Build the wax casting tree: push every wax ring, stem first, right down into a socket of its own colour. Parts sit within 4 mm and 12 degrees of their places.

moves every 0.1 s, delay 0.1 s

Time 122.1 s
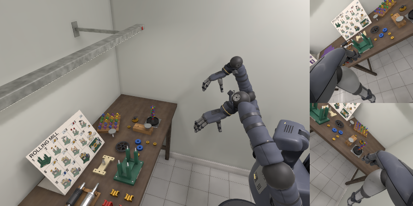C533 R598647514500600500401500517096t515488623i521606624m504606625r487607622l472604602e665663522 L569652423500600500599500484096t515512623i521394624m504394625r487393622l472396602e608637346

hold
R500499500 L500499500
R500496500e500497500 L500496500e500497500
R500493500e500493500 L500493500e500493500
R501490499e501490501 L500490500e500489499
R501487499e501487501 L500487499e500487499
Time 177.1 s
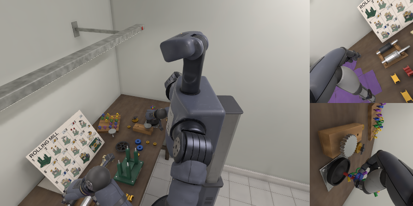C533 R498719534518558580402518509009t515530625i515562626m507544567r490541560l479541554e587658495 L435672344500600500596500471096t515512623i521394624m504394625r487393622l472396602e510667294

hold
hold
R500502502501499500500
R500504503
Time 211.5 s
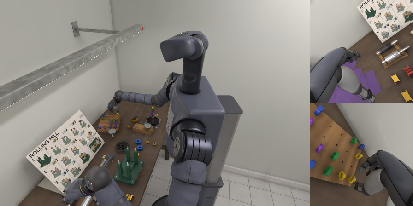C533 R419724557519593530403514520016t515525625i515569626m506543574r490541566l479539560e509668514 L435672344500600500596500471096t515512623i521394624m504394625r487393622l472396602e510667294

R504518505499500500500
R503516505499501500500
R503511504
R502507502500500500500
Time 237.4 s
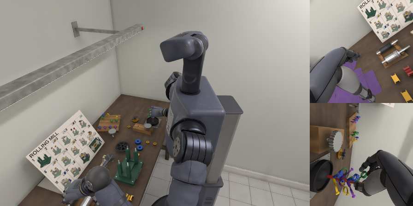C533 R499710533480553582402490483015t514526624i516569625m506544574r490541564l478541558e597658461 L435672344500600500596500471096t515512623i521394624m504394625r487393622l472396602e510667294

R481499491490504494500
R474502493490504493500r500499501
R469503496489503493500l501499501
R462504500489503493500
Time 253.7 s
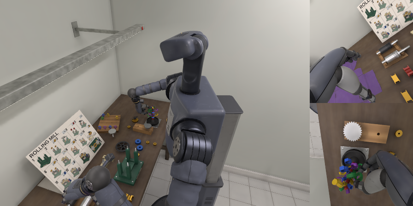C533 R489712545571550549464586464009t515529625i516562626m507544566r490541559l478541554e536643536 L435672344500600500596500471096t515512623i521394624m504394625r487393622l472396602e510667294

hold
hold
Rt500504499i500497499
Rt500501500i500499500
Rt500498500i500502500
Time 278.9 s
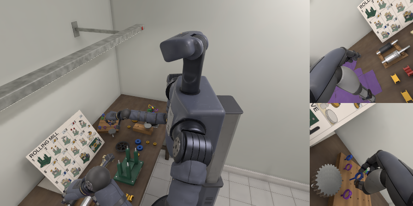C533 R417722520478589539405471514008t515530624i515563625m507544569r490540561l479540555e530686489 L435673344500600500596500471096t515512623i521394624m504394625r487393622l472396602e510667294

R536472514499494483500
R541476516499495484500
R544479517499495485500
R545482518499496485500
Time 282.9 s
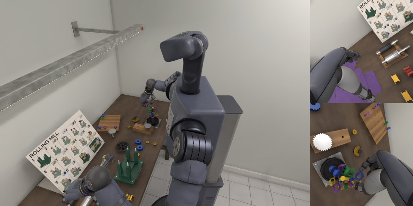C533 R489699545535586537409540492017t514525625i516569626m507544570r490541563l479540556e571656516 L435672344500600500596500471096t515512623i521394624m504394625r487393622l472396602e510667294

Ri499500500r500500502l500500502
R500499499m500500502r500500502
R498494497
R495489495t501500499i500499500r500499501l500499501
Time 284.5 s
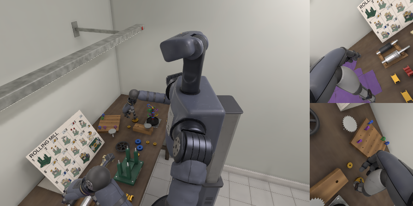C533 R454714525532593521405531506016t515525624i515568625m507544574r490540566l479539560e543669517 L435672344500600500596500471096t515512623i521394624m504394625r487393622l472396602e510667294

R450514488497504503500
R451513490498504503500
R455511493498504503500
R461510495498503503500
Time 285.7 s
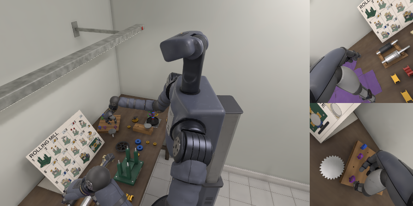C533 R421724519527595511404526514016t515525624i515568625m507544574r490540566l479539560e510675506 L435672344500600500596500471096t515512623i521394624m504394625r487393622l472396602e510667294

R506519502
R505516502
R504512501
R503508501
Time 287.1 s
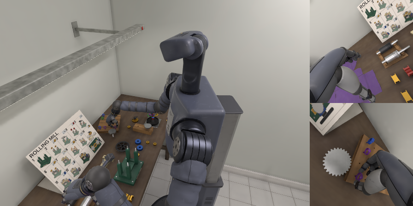C533 R424733520528595511404526514011t515528624i515564626m507544574r490540566l479539560e513676505 L435672344500600500596500471096t515512623i521394624m504394625r487393622l472396602e510667294

Rt500505499i500495498m500500497r500500497l500500497
hold
R500496500t500508498i500494498m500500497r500500497
R500489500i501494499m500500497r500500497l501500498
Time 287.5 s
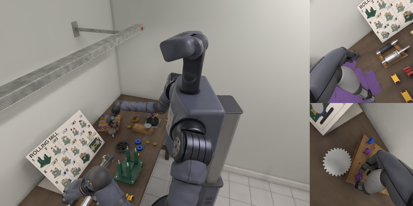C533 R424733520528595511404526514010t515528624i515562625m507544572r490540564l479539557e513676505 L435672344500600500596500471096t515512623i521394624m504394625r487393622l472396602e510667294

R503483502500500501500m500500497l501501498
R509479506499501502500t501506499m500500497r500501498l500501498
R518479513497501502500
R529483521497501501500i501493498m500500498r500501498l500500498
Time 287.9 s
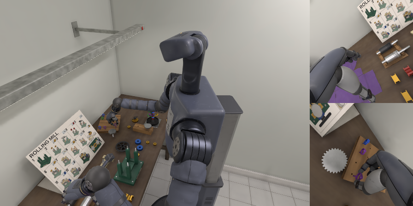C533 R425726521526596511404525514009t515529624i515562626m507544569r490540561l479540555e515675507 L434673344500600500596500471096t515512623i521394624m504394625r487393622l472396602e510667294

R537486527496502502500
R541487530496502502500
R542487532496502502500e540491511
R542488532495502502500
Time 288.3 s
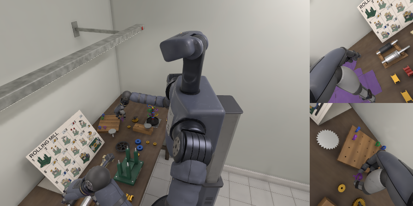C533 R440719531523597505404522515009t515529624i516562626m507544567r490541559l479540553e531672514 L435672345500600500596500471096t515512623i521394624m504394625r487393622l472396602e510667294

R542488531494502503500
R541486532494502503500
R541485532494502503500
R540485531494503504500
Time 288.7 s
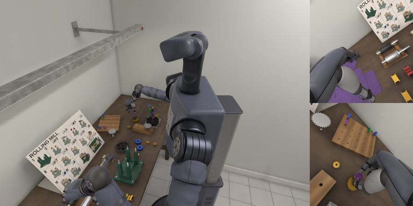C533 R458714545518598496403519516009t515529624i516562626m507544567r490541559l479540553e547667517 L435673344500600500596500471096t515512623i521394624m504394625r487393622l472396602e510667294

R539484529493503504500
R539483527491503504500
R539481525490504505500
R539480522490505506500
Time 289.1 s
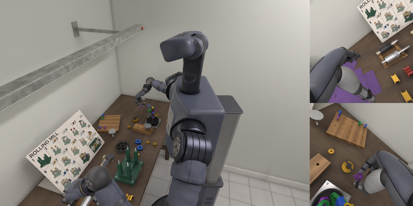C533 R475706557511598485403514518009t515529624i516562626m507544567r490541559l479540553e557664516 L435672344500600500596500471096t515512623i521394624m504394625r487393622l472396602e510667294

R541481515489505506500
R543483507488505507500
R542489498486505508500
R539499490485506508500
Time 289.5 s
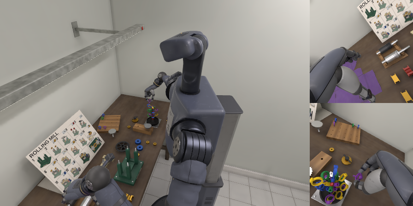C533 R493698563499595468403507524009t515529624i516562626m507544567r490541559l479540553e565662514 L435672345500600500596500471096t515512623i521394624m504394625r487393622l472396602e510667294

R529508486486506508500
R515513487487505507500
R504511491490503505500
R500506496
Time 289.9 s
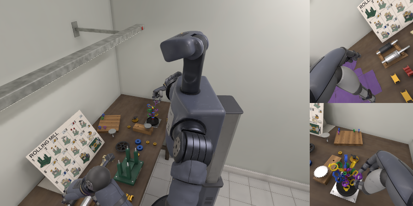C533 R505700558484585450405501531009t515529624i516562626m507544567r490541559l479540553e570666506 L435672344500600500596500471096t515512623i521394624m504394625r487393622l472396602e510667294

hold
R500500500500500500500
hold
R499501499499502499500
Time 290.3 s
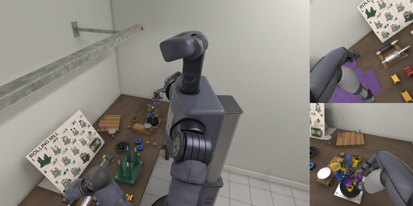C533 R505701557482583447405500532009t515529624i516562626m507544567r490541559l479540553e569667505 L435672344500600500596500471096t515512623i521394624m504394625r487393622l472396602e510667294

R497503499496505496500
R496504498496505496500
R496504498498503498500t502507499i501495499r500501500
R497505496
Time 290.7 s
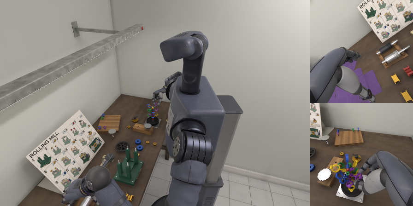C533 R504702556482581444407505537009t515529624i516562626m507544567r490541559l479540553e569667505 L435672344500600500596500471096t515512623i521394624m504394625r487393622l472396602e510667294

R498505496
R497505496
R497504496
R498503497
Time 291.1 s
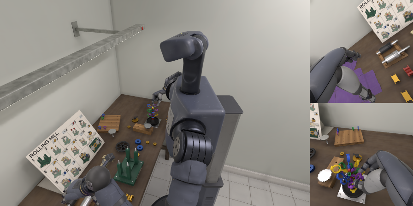C533 R503704554482581444408506538009t517530625i516563626m507544567r490542559l479540553e569668504 L435672344500600500596500471096t515512623i521394624m504394625r487393622l472396602e510667294

R499502499
hold
R500500500
hold
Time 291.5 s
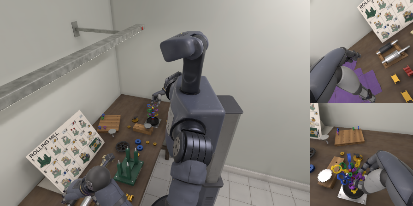C533 R502705554482581444408506538009t517530625i516562626m507544567r490542559l479540553e569669503 L435672344500600500596500471096t515512623i521394624m504394625r487393622l472396602e510667294

Rt500503499i500497499
Rt499500500i500499500
Rt500498500i500502500
Rt500497500i500503500
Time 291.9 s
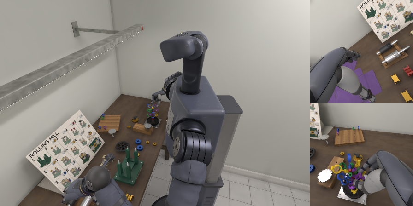C533 R502705554482581444408506538010t517529625i516563626m507544567r490542559l479540553e569669503 L435672344500600500596500471096t515512623i521394624m504394625r487393622l472396602e510667294

Rt501496500i500504500
Rt500496500i500506500m500500502r500500502l500500502
Rt499499500i499504500m500500505r500499504l500499502
Ri499502499r500499505l501498503
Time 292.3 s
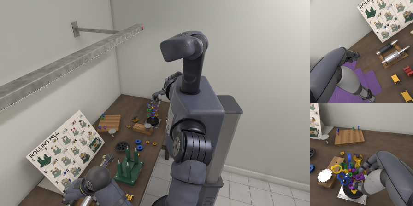C533 R502705554482581444408506538016t517525625i516567626m507544567r490542559l479540554e569669503 L435672344500600500596500471096t515512623i521394624m504394625r487393622l472396602e510667294

Rm499500505r500499504l501499503
Ri500499500m499500502l501499502
R501497502i500499500m499500502r500500502l500500502
R502492505
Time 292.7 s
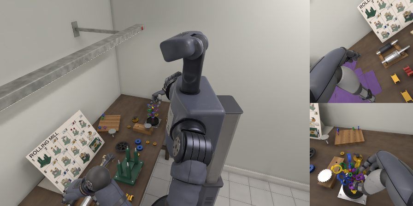C533 R502705554482581444408506538017t516525625i515569625m506544573r490540565l479538557e569669503 L435672344500600500596500471096t515512623i521394624m504394625r487393622l472396602e510667294

R501484509503500501500
R499477511509499502500m500500501l500501501
R488478507513498502500
R470484499515497502500
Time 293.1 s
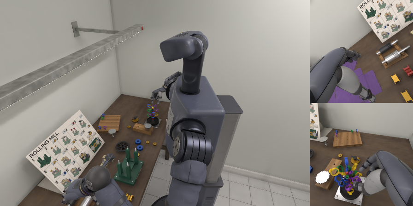C533 R502699557481584449407502538016t516525625i515569625m506543574r490541566l479539559e569667505 L435672345500600500596500471096t515512623i521394624m504394625r487393622l472396602e510667294

R457493494515497503500
R451502493514498503500
R451509493513498503500
R452512493513498503500
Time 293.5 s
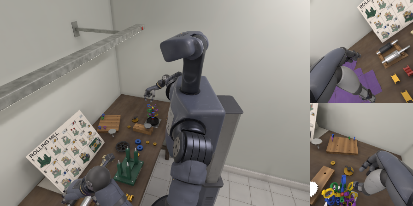C533 R486696557480593468406491533016t516525625i515569625m506543574r490541566l479539559e565670505 L435673344500600500596500471096t515512623i521394624m504394625r487393622l472396602e510667294

R452514494513498503500
R453517495513498502500
R453518496513498502500
R453519497513498503500e471512495
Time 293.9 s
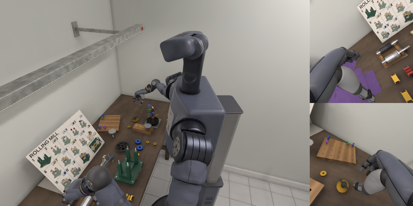C533 R465702555478596486405482527016t516525625i515569625m506543574r490541566l479539559e555674505 L435672344500600500596500471096t515512623i521394624m504394625r487393622l472396602e510667294

R453519498512498503500e469512495
R454519498511499502500t499500500e468509496
R454518498511499502500e468507496
R454518497511498502500e466506495
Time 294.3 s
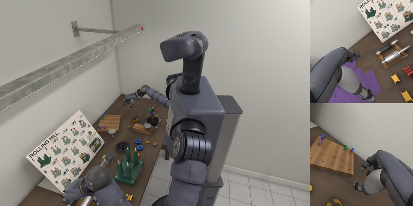C533 R444710555475597502406475521016t516525625i515569625m506543574r490541566l479539559e542679504 L435672344500600500596500471096t515512623i521394624m504394625r487393622l472396602e510667294

R453517497511498502500
R452516498511499502500
R452514498510499502500
R452513497510499502500
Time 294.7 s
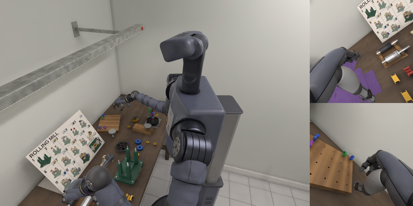C533 R423717554472594517406469514016t515525625i515569625m506543574r490541566l479539559e526680502 L435672344500600500596500471096t515512623i521394624m504394625r487393622l472396602e510667294

R455511497510498502500
R459510497509498502500
R466509498508499502500
R476509499507499501500
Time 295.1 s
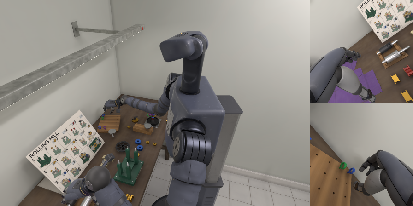C533 R403721554469590530406465506016t515525625i515569625m506543574r490541566l479539559e509678501 L435673344500600500596500471096t515512623i521394624m504394625r487393622l472396602e510667294

R486506500504500501500
hold
R500501500
hold
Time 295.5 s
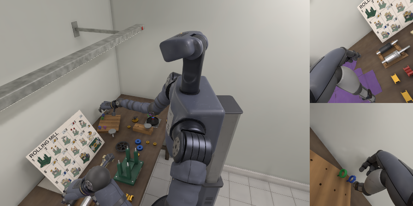C533 R395724554467588536407464504016t515525625i515569625m506543574r490541566l479539559e502676500 L434673344500600500596500471096t515512623i521394624m504394625r487393622l472396602e510667294

hold
R496508503
R493516506
R493517507500499500500
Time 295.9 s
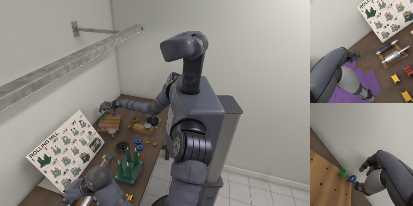C533 R395725554467587536407464504016t515525625i515569625m506543574r490541566l479539559e501675501 L435672344500600500596500471096t515512623i521394624m504394625r487393622l472396602e510667294

R494515507
R496511505
R498507503
hold
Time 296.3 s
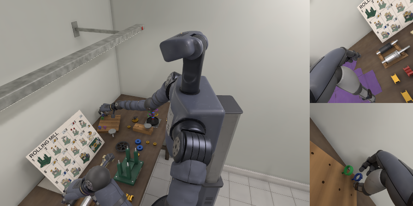C533 R392732557467588536407464503016t515525625i515569625m506543574r490541566l479539559e495669504 L435672345500600500596500471096t515512623i521394624m504394625r487393622l472396602e510667294

hold
hold
Rt500506500i500495500
hold
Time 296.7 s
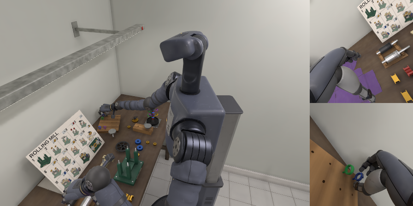C533 R392733558467587536407464503016t515525625i515568625m506543574r490541566l479539559e494669505 L435673344500600500596500471096t515512623i521394624m504394625r487393622l472396602e510667294

Rt500506500i500495500
Rt500506500i500494500
Rt500505499i500496499
Rt501506498i501494498m500500497r500500497l500500498
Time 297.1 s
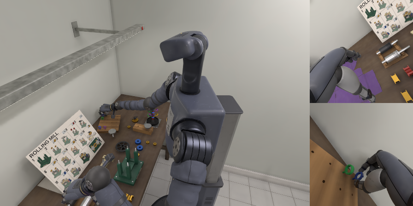C533 R392733558467587536407464503009t515530625i515564626m506543574r490541566l479539559e494669504 L435673344500600500596500471096t515512623i521394624m504394625r487393622l472396602e510667294

R500497500
R500490500t501510498i501491498m500500497l501500497
R503483500501501502500m500500497r500500497e514510497
R509477499502503505500m500500497l501501498
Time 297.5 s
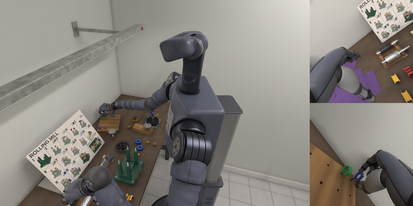C533 R392730558467587536407463503008t515531625i515563626m506543571r490540563l479539557e495669505 L434673344500600500596500471096t515512623i521394624m504394625r487393622l472396602e510667294

R519475499503504506500
R531474500504504507500m500500497r500501498l500501498
R540475501504504507500
R546475501504504507500
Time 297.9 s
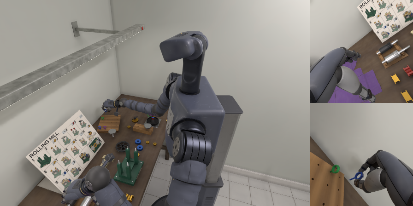C533 R402719558461582542411455506008t515531625i515564626m506544567r490541560l479540554e509678500 L434673344500600500596500471096t515512623i521394624m504394625r487393622l472396602e510667294

R548475501504504508500
R548476501504504507500e546511482
R548477500504504507500e544508482
R548477499504504507500
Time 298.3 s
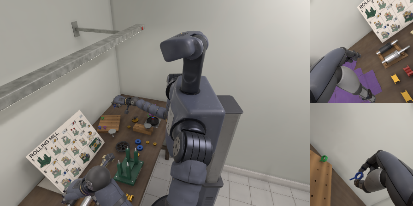C533 R423707558455575549417445509008t515531625i515564626m506544567r491541560l479541554e529685493 L435672344500600500596500471096t515512623i521394624m504394625r487393622l472396602e510667294

R548477499504504507500
R548478499504503507500
R549479499504503507500
R549480498503504507500
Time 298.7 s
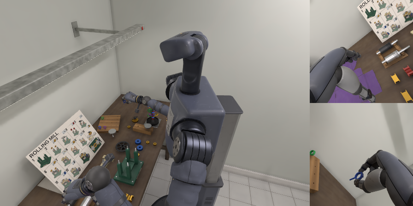C533 R444697558451567556424436509008t515531625i515564626m506544567r491541560l479541554e550685486 L435673344500600500596500471096t515512623i521394624m504394625r487393622l472396602e510667294

R549481496503504507500
R549482494504504507500
R549484493504503507500
R549486492504503506500
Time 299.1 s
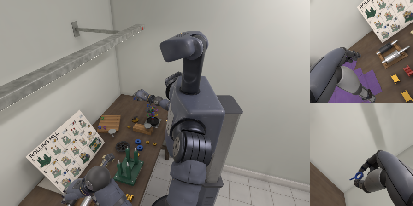C533 R466689556448558562432428510008t515531625i515564626m506544567r491541560l479541554e571678480 L435673344500600500596500471096t515512623i521394624m504394625r487393622l472396602e510667294

R549490490504504506500
R548493488503504507500
R546498485503503507500e536464486
R544504482504503506500e530466485
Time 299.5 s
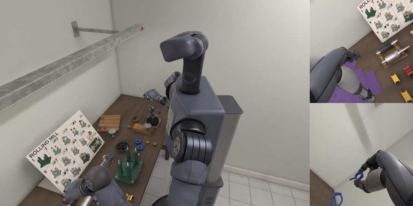C533 R487684551446549568440421509008t515531625i515564626m506544567r491541560l479541554e590665473 L435672344500600500596500471096t515512623i521394624m504394625r487393622l472396602e510667294

R542512480504504506500e522474482
R537518478503504506500e513484481
R529525479503503506500e504496483
R520531481503503506500e495508487
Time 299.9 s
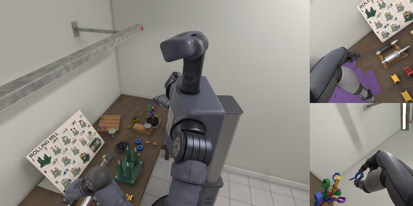C533 R504689542446541573448415508008t515531625i515564626m506544567r491541560l479541554e600653466 L435672344500600500596500471096t515512623i521394624m504394625r487393622l472396602e510667294

R509531487503503506500
R499525496503502505500
R496517501
R497507502500501501500
